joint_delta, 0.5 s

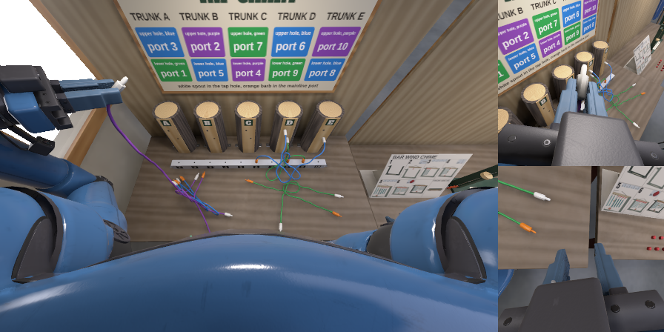R joints 86 -5 130 30 -106 -90, 212 -550 1096, 50 -22 -84, 20 -91 36, 36. L joints 54 48 145 108 -106 4, 369 264 1523, 60 -73 -33, -79 -59 -14, 15. Torso joints 831. Base. Head 0 62. Camera 95 0 1738, 47 0 -88, 0 -100 0

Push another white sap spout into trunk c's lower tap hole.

L497535503500495485486 B500500500
